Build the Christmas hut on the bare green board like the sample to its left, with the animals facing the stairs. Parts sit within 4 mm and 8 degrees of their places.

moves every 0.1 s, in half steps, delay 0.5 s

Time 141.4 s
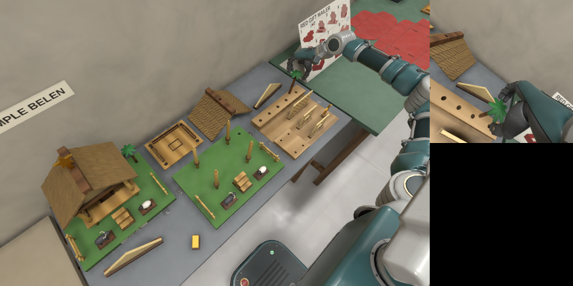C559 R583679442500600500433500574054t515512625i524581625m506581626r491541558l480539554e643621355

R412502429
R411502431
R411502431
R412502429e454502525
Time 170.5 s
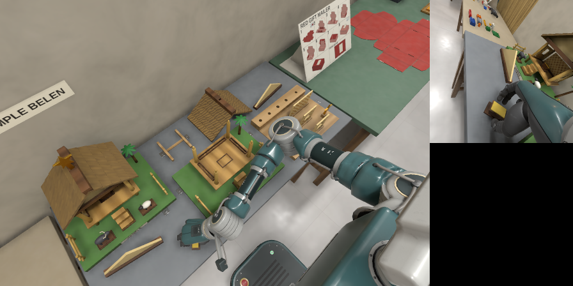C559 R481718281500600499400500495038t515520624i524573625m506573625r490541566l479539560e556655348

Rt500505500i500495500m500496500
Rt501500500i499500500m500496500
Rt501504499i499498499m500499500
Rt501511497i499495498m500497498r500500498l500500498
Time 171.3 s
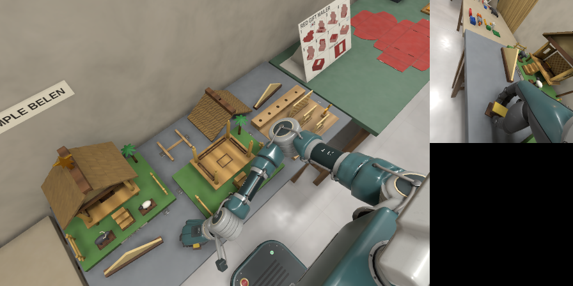C559 R481719280500600499400500495024t515526625i524564626m506565625r490541566l479539560e556656348

Ri499491498m499493498
Rl501499498
hold
hold
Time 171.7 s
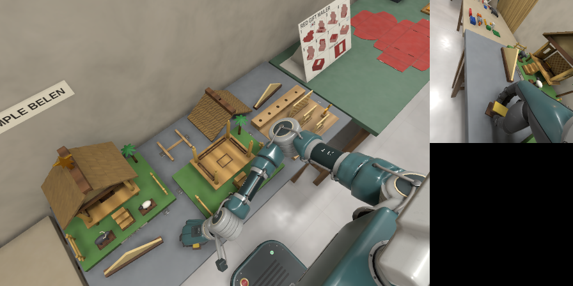C559 R481719280500600499400500495021t515528624i524564625m507565625r490540563l479539557e556656348

hold
hold
hold
hold
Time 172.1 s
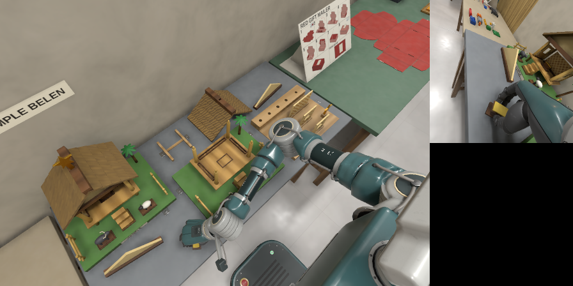C559 R481719280500600499400500495021t515528624i524564626m506565625r491540562l480538555e556656348

hold
hold
R501502498
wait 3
R501494498
R500482500e494484506
R501462503e493472512
R503444507501504498500e497466517
R510430525501512498500e509462524
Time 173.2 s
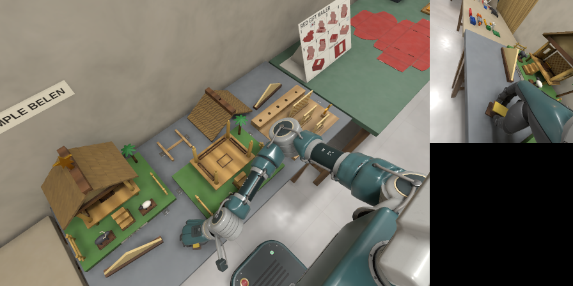C559 R481719280500600499400499495021t515528624i524564626m506565625r491540562l480538554e556656348

R516422546502518497500e518454532
R523418561502524497500e527450536
R524416564502526497500e530448535
R525418565502526497500e530448531
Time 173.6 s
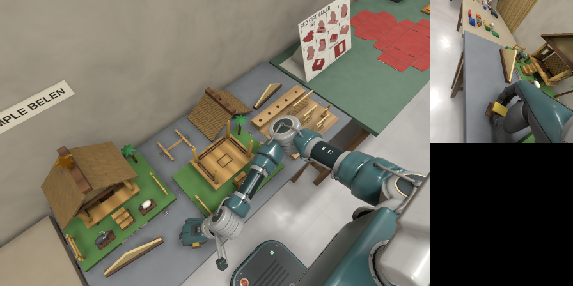C559 R481716281500600499400500495021t515528624i524564626m506565625r491540562l480538554e556653349

R524418564503524495500e531450529
R524418564503524495500e534446528
R525420565503526495500e535444527
R527426571501528494500
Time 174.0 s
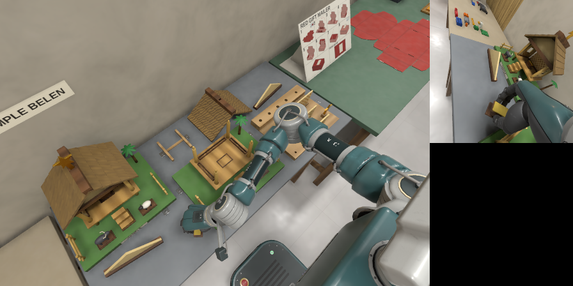C559 R484700290501600500400501507021t515528624i524564626m506565625r491540562l480538554e559645355

R528436576501530494500
R532452586501534494500
R535470592501536494500
R535492595501536494500e556484512
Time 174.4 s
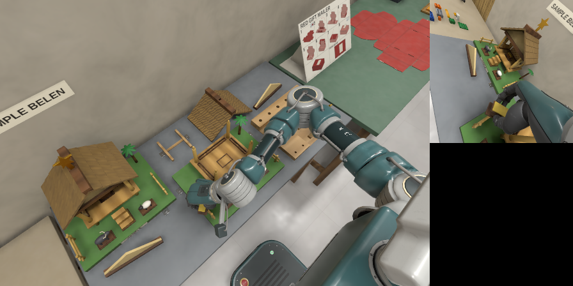C559 R489683304504600501403504525021t515528624i524564626m506565625r491540562l480538554e566634362

R534512594501536494500
R532536586501534494500
R528560576501530494500
R523578561502524497500
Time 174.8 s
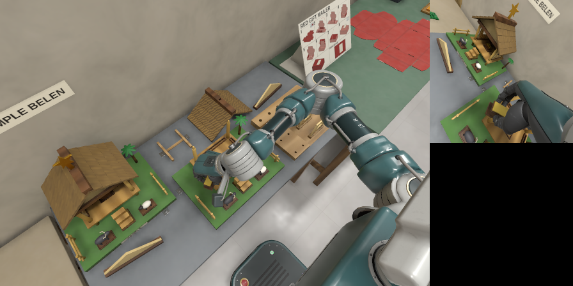C559 R495670321508600501411507546021t515528624i524564626m506565625r491540562l480538554e575625366

R519588549502518497500
R515586533501512498500e518532494
R510576518501508498500
R503554507
